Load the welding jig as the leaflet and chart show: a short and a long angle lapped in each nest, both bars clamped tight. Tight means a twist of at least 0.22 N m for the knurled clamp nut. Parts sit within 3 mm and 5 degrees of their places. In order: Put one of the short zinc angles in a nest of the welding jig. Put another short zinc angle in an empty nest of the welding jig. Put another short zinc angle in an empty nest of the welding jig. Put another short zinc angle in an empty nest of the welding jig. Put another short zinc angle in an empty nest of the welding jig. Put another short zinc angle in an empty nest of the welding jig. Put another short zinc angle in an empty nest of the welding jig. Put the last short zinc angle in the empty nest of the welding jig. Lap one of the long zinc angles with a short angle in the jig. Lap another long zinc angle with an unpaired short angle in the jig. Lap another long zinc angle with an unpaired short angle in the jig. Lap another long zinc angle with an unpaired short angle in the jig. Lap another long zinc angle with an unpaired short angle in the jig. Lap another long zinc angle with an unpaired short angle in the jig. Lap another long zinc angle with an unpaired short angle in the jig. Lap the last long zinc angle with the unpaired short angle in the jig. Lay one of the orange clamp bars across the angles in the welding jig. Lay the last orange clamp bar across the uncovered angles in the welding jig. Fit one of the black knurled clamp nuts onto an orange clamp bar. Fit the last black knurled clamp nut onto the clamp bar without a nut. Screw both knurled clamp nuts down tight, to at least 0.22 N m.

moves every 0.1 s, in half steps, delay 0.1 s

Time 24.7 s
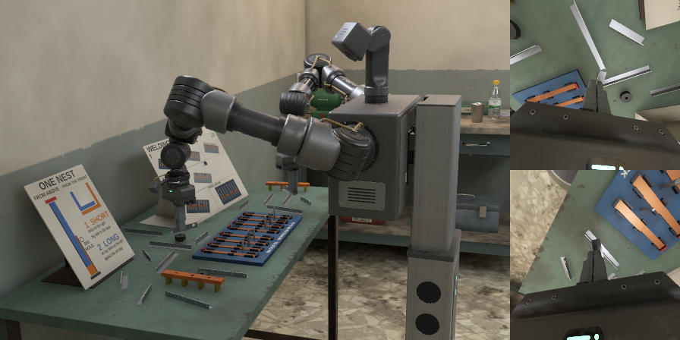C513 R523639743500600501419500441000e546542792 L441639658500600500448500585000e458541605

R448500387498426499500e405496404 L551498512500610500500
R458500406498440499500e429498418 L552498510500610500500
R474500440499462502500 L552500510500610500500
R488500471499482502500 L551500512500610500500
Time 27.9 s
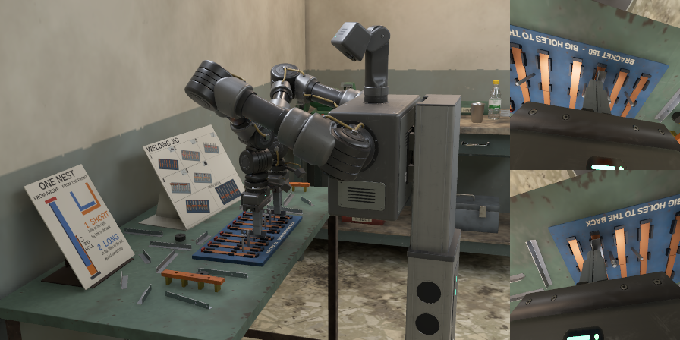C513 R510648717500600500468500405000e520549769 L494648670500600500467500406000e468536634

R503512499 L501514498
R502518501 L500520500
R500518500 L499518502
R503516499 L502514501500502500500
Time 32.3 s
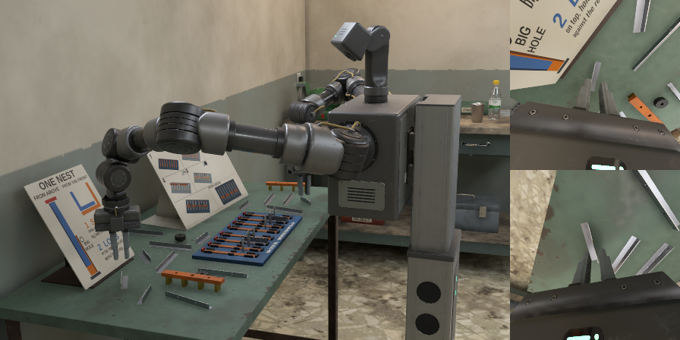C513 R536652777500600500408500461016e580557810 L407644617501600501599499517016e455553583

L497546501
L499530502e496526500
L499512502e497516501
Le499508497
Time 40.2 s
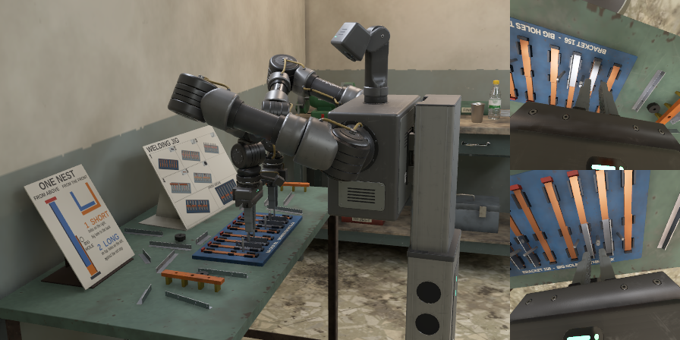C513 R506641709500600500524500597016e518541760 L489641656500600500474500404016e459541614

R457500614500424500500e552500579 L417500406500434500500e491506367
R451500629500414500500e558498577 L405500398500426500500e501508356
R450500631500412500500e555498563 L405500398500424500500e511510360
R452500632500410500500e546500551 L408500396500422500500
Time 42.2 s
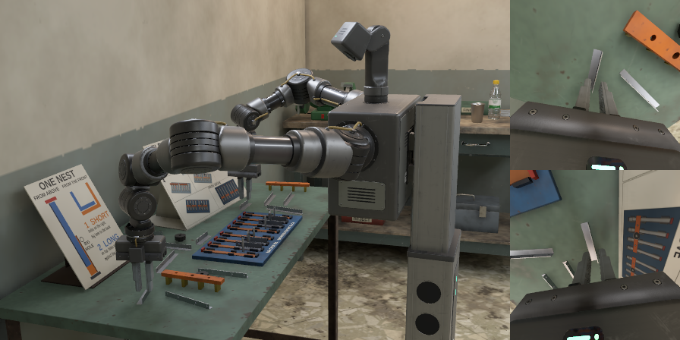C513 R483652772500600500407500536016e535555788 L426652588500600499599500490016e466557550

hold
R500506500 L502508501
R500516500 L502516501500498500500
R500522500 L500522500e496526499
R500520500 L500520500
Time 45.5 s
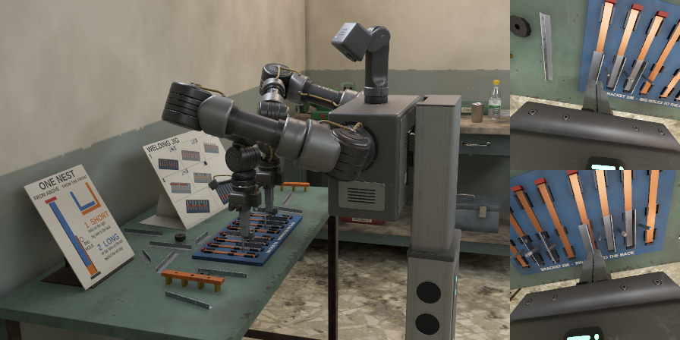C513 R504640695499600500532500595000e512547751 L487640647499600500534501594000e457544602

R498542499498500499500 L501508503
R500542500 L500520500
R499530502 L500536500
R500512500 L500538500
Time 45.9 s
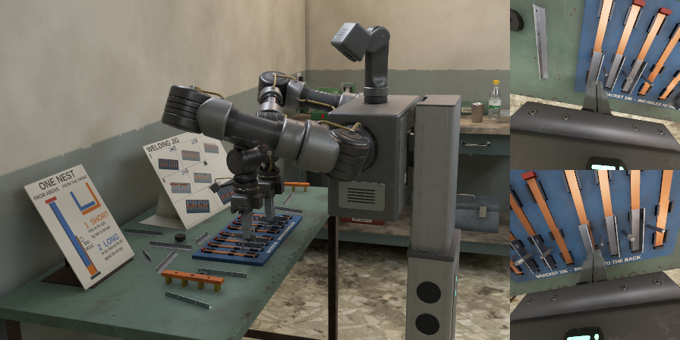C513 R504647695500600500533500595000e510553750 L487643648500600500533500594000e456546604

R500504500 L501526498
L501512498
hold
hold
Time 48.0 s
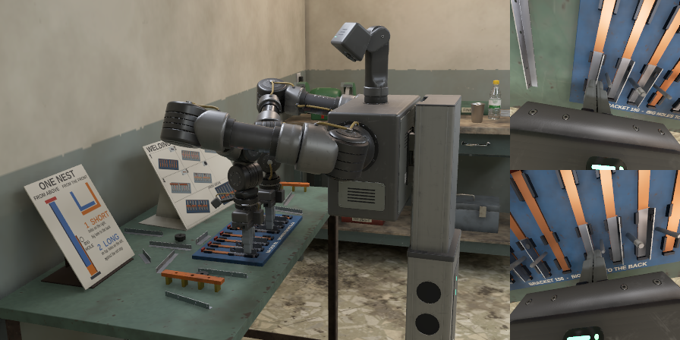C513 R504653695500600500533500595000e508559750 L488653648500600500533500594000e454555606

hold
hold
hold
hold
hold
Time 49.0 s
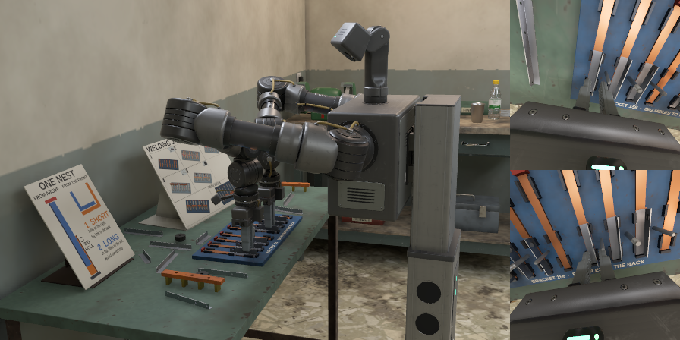C513 R503650695500600500533500595016e509556750 L488650648500600500533500594016e455552606

R501456498e514440491 L499456497
R494480498500494500500e508464490 L490482494498502499500
R477496497500482500500e501488492 L463498485498510499500
R451500498500460500500 L431500479500520500500
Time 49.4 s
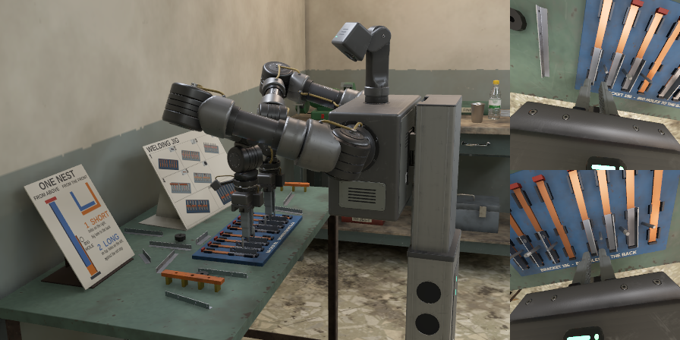C513 R504641695500600500531500595016e511545749 L487641647500600500534500594016e457544602

R419502493501432498500 L399500468500532500500
R395500488500408500500 L377500468500540500500e502510425
R380500489500396500500 L363500476500544500500e504506448
R375500489499392502500 L360500489501544503500e503502477
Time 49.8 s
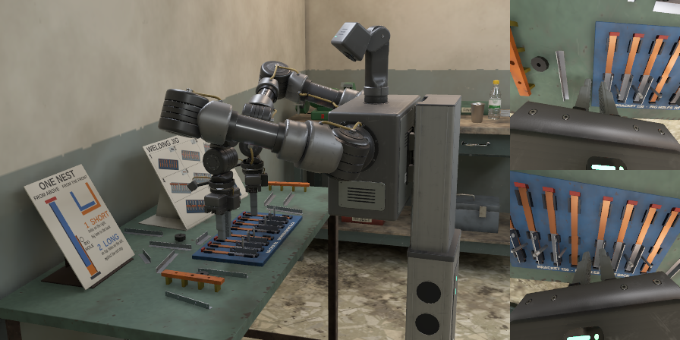C513 R489641693501600500488500599016e510545745 L468641642501600500552500586016e456547588

R374500491499390502500 L360500505501546503500
R381500491499394502500 L361500520499546502500
R395500493499410502500 L362500533499544502500
R421506494501434503500e487528437 L374506540501540503500
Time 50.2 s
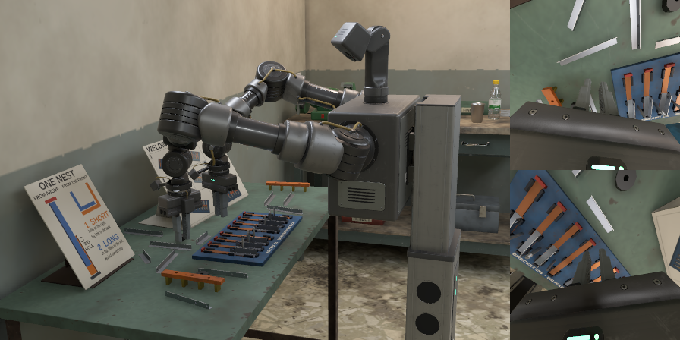C513 R464641691501600500423501564016e507545729 L440641642501600500576499565016e456548588

R454520497501460503500e487540467 L399520542501534503500
R483536500499482502500e488542491 L430536535499524502500
R497550501e489544500 L463550524499514502500
R500550500e490544503 L487550512
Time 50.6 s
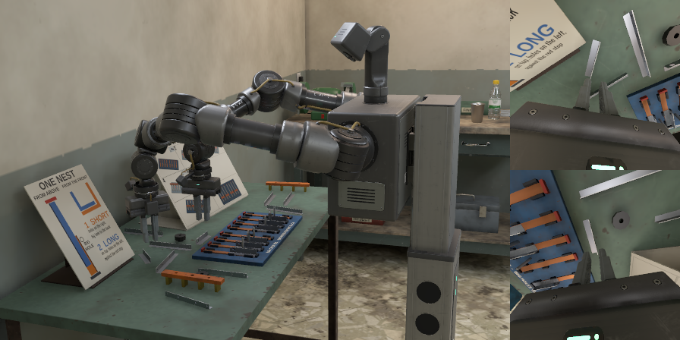C513 R453644690500600500407501536016e504551720 L419644649501600500589499546016e454552604

R501534496e493534506 L499536504
R501516498e496520500 L502518501
hold
hold
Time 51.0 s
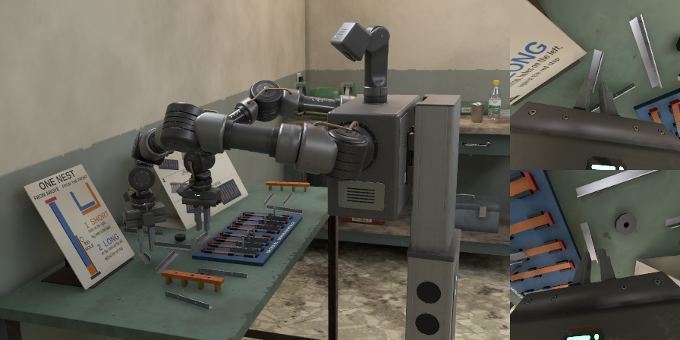C513 R452652690500600500407500536016e503558721 L417652650500600500590500544016e454557607

hold
hold
R500508500 L500508500
R500516500 L500516500
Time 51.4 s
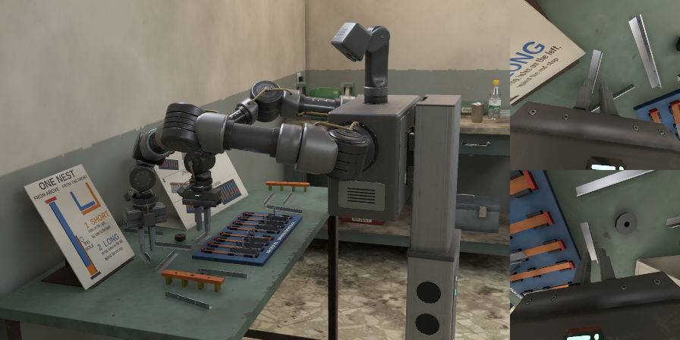C513 R453652690500600500407500536016e503558721 L417652650500600500590500544016e454557607

R500522500 L500522500
R500520500 L499520502
R500514500 L500514500e497518497
R500508500 L502508501e497516497
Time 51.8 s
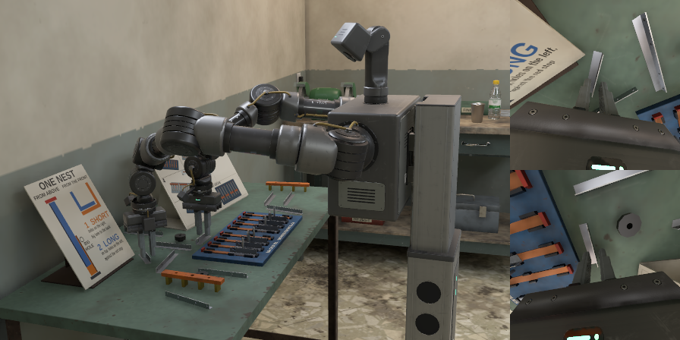C513 R453656690500600500407500536016e502561721 L417656650500600500590500544016e453560607

hold
hold
hold
R502500501500500500484 L500498500500500500484
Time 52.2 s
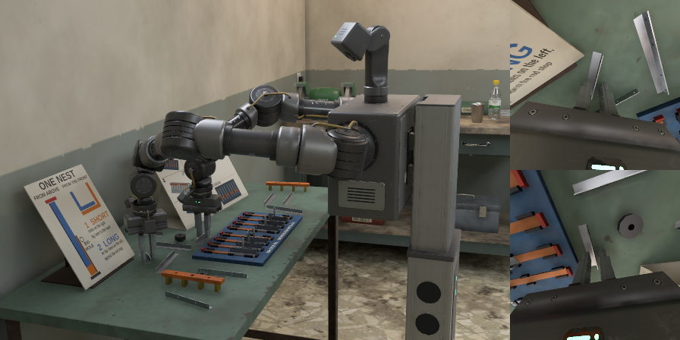C513 R453657690500600500407500536016e502562721 L417657651500600500590500544016e453562607

hold
hold
hold
hold
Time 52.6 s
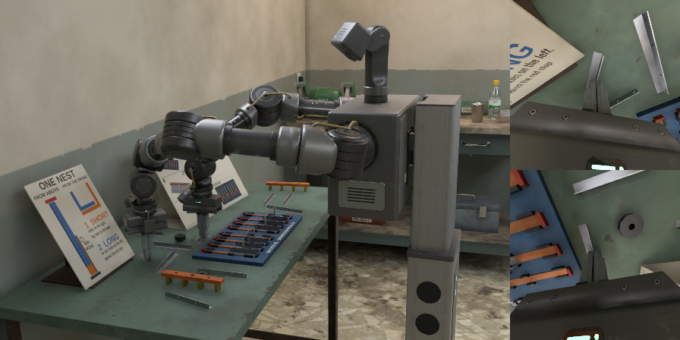C513 R453657690500600500407500536001e502562721 L417657651500600500590500544000e453562607

L500500500
R500492500 L500492500
R500478500 L500480500
R509452506500506500500 L502454501
R525422514500518500500 L504422500
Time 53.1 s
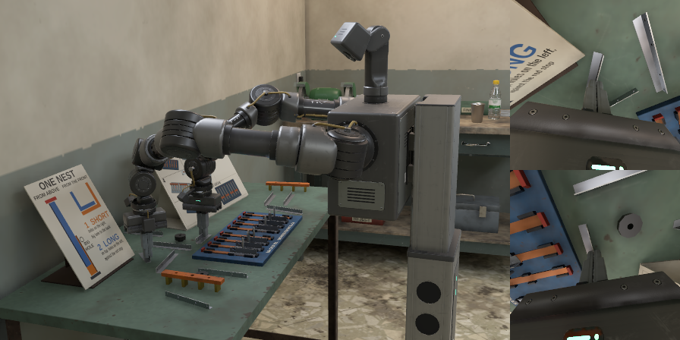C513 R453655690500600500407500536000e502561721 L417655651500600500590500544000e453561607

R552416532500536500500 L517414505500496500500
R585434551500558500500 L543434517500488500500
R608464565500576500500 L576466530500480500500
R617486573500584500500e542482627 L604488542500472500500
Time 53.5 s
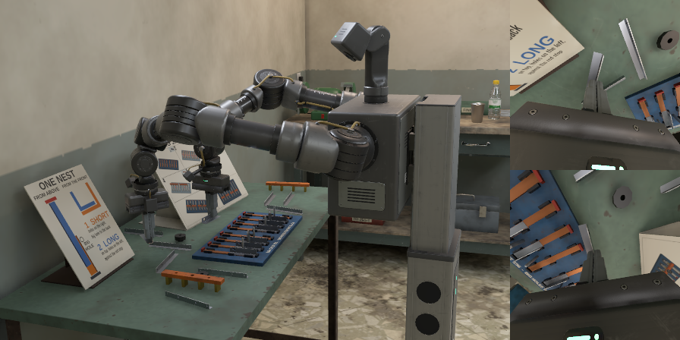C513 R462641696499600500418500557000e506550735 L421641652500600500588500547000e455551604

R621498574499588497500e548484616 L621496546500466500500e504484506
R626500574499588497500e553490610 L632500548498462499500e507480525
R626500572499588497500e555500604 L635498550500462500500e507486535
R627502575499588497500e562484592 L637500550501464498500e507498546
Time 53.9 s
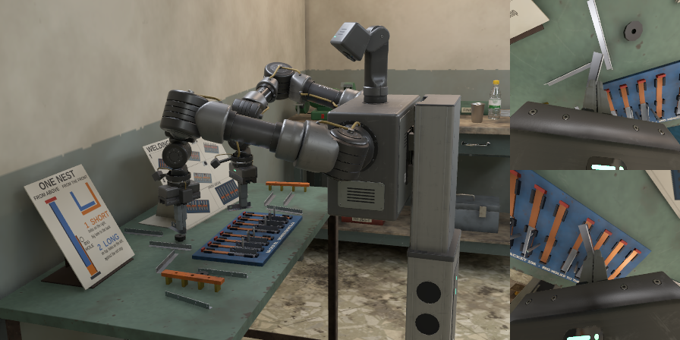C513 R486639711499600500464500593000e516546760 L444639660499600500576501565000e455548604

R614502569499582497500e562478576 L633500551501464498500e514488562
R599502559501570498500e556484563 L633502551501462498500e521480577
R572506542501552498500 L633500549501462498500e524484585
R542514523501530498500 L633500549499464497500e526494590
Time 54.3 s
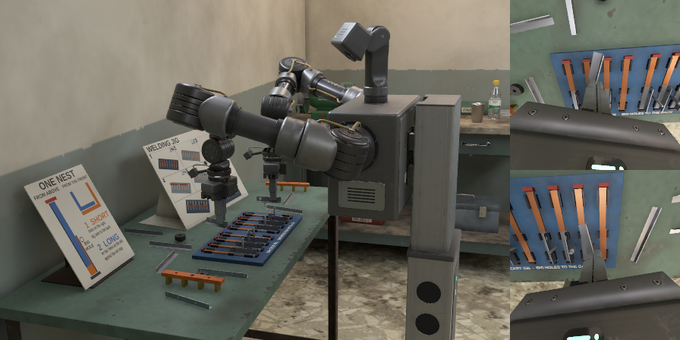C513 R509639724499600500520500598000e528544776 L471639671499600500556501583000e458545616

R518530509 L616502544499468497500e528500587
R506544502 L588502533501474498500
R500544500499500497500 L558506521501482498500
R499530497 L529514509
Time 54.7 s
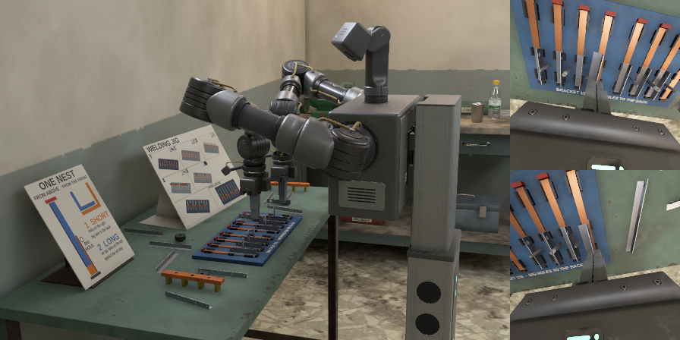C513 R515644728499600500533500595000e529548780 L495639679499600500536500593000e464545633

R500512500 L509528504
R500504500 L502542501
L500542500
L498528499
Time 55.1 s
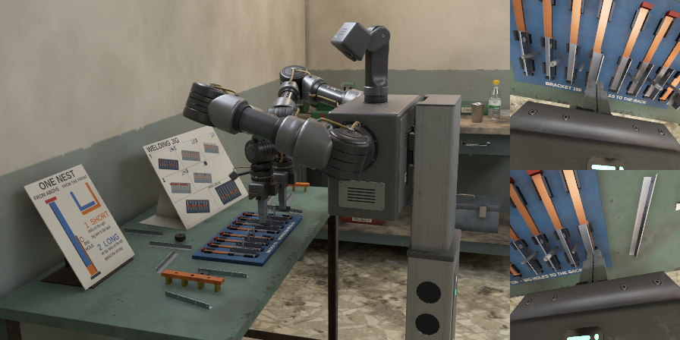C513 R515648728500600500533500595000e528551780 L498644681500600500533500594000e464549638

L498512499
hold
R501498498
hold
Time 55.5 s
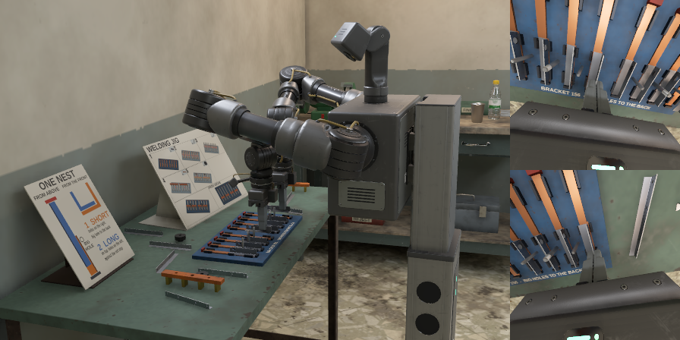C513 R515648728500600500533500595000e528551780 L498648681500600500533500594000e464552638

L500500500
R500502500
R500506500 L500506500
R500514500 L500514500
R500518500 L500518500
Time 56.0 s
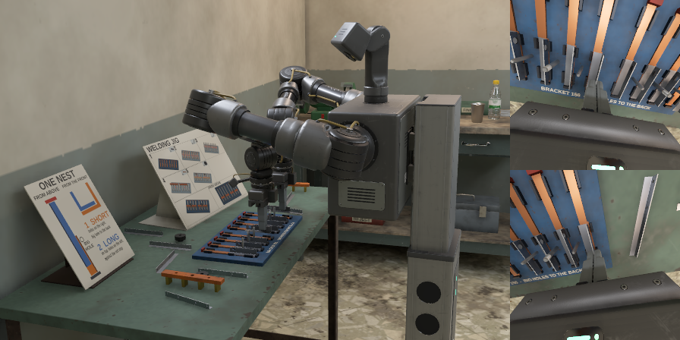C513 R515649727500600500533500595000e528552780 L498649681500600500533500594000e464553638

R500518500502500501500 L500518500
R500514500 L503516499
R503510499 L504512500
R503508499 L503506499
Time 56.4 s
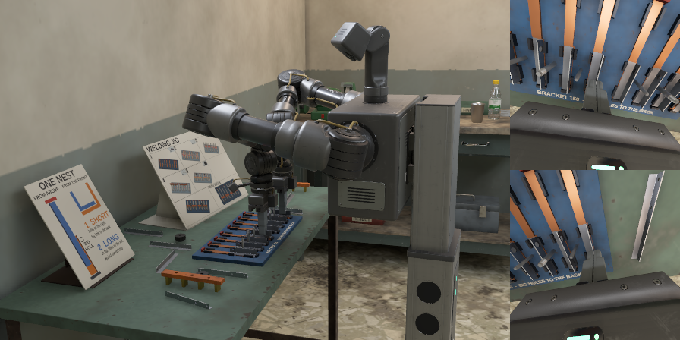C513 R515652728500600500533500595000e527555780 L498652681500600500533500594000e463556639

L501504498
R500502500
hold
L500502500
hold
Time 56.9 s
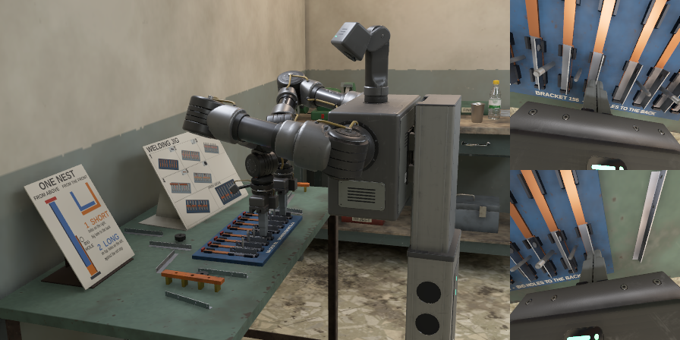C513 R515653727500600501533500595000e526556780 L499653681500600500533500594000e463557639

hold
L500500500
hold
hold
hold
R500500500500500500516 L500500500500500500516
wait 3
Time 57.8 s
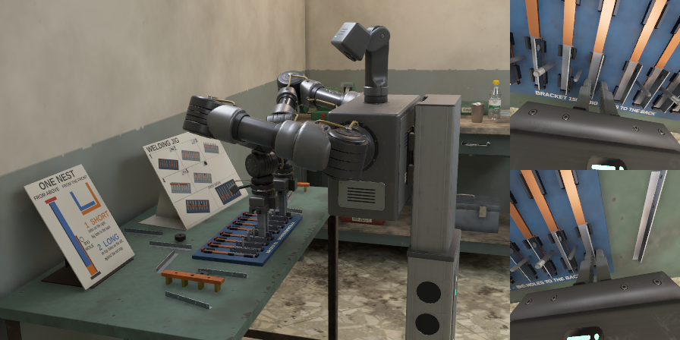C513 R515653727500600500533500595014e526556780 L499653681500600500533500594016e463557640

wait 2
R500494500 L500494500
R500482500 L500482500
R500472500 L501464498
R501472498 L503442499
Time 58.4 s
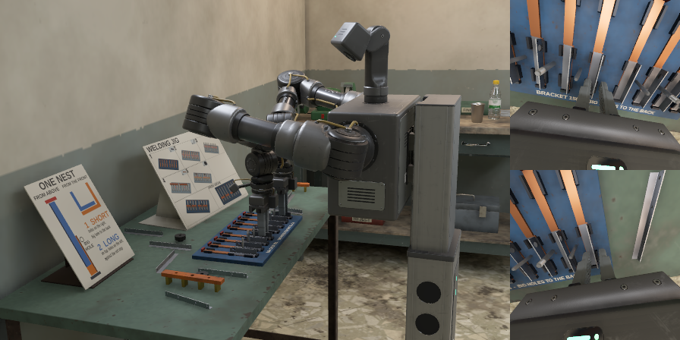C513 R515652728500600500533500595016e527555780 L498652681500600500533500594016e463555639

R502482505500506500500 L500436496
R504492523500518500500 L494456489
R507498552498536499500 L484482470
R509500590498562499500 L467496437
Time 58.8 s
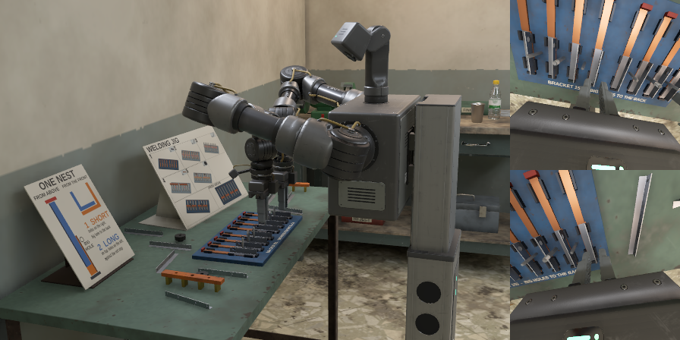C513 R515648729500600501538500593016e529551781 L498641680500600500533500594016e464547636

R513500619500584500500e600502583 L451500407
R516500633500596500500 L441500384e467496373
R517498636500598500500 L438500376e472496355
R517500640501600498500 L435500371e482500344
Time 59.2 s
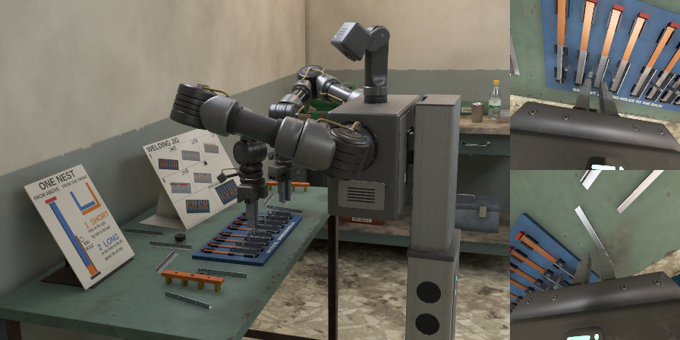C513 R518648751500600500580500561016e548553797 L489641663500600500533500594016e458546617

R516500638503598499500 L435500373
R515500624502590501500 L435502377
R513500602502572501500 L441508384
R508500566502546501500 L452524403
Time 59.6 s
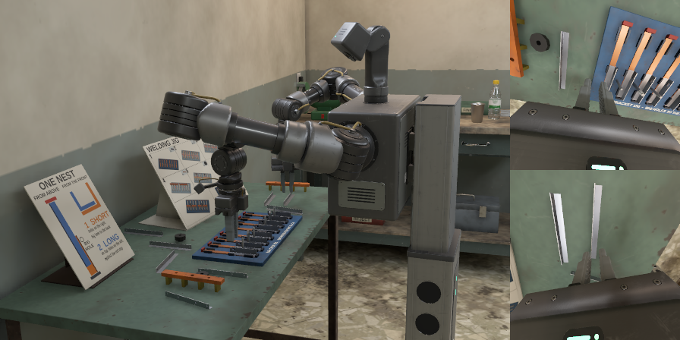C513 R521648779500600499600500496016e570556807 L476641637500600500533500594016e456548584

R502504533503524499500 L465538430
R499516513 L481552462e502536473
R499524504 L492550488
R500522500 L498534499
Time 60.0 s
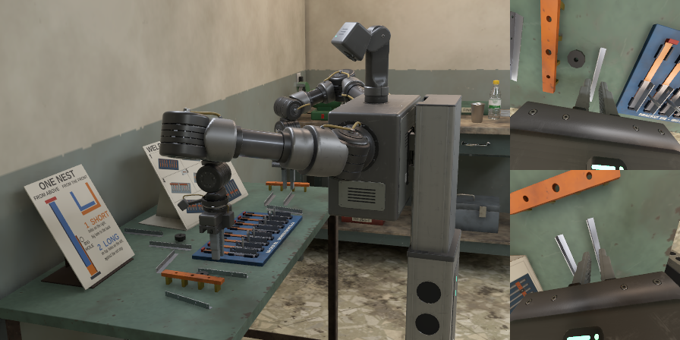C513 R522649788500600500596500473016e574558809 L468648622500600500533500594016e459555567

R500514500 L499514502
L500504500
hold
hold
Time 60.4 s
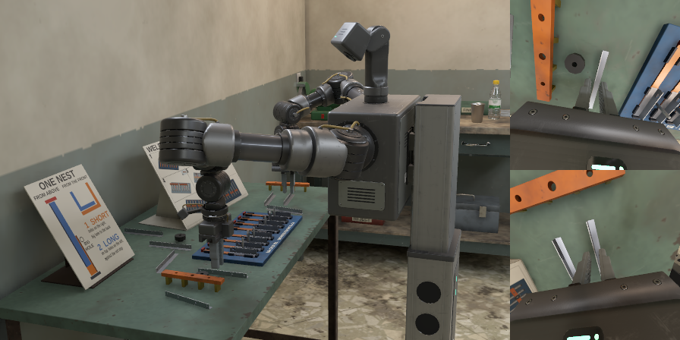C513 R522652788500600500596500474016e573560809 L468652622500600500533500594016e458558568

hold
R500510500 L502508501
R500518500 L502518501
R500522500 L500522500
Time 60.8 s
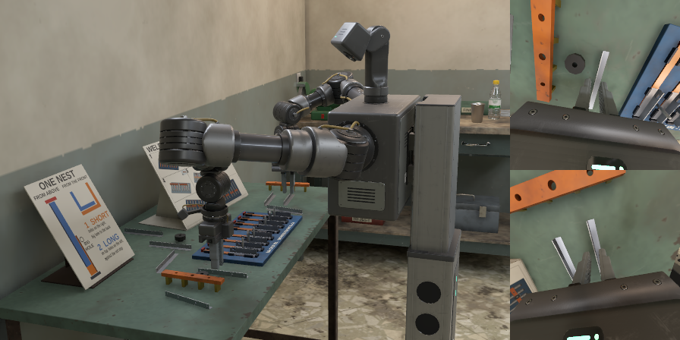C513 R522653788500600500597500474016e573560809 L468653622500600500533500594016e458559568

R500520500 L500520500
R500516500 L500514500
R500508500 L500508500
R500502500499500502500 L500504500
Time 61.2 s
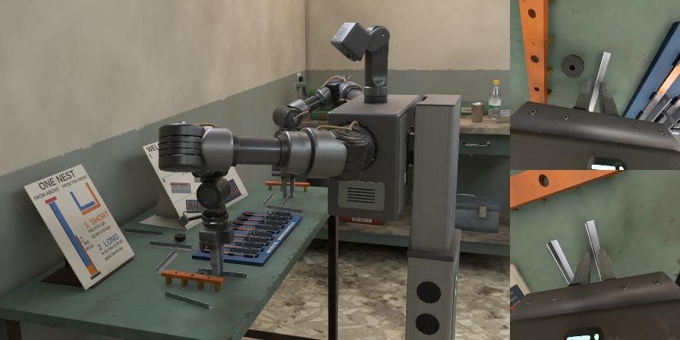C513 R522657788501600500597500474016e572562809 L468657622500600500533500594016e457562568

hold
hold
hold
R500500500500500500484 L500500500500502500484
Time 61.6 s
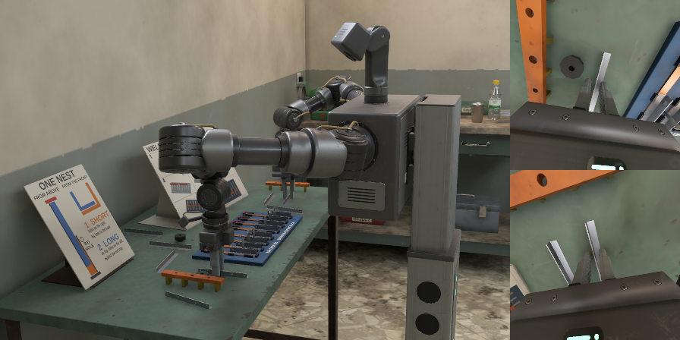C513 R522657788500600500597500474016e573563809 L468657622500600500533500594016e457562569

hold
hold
hold
hold
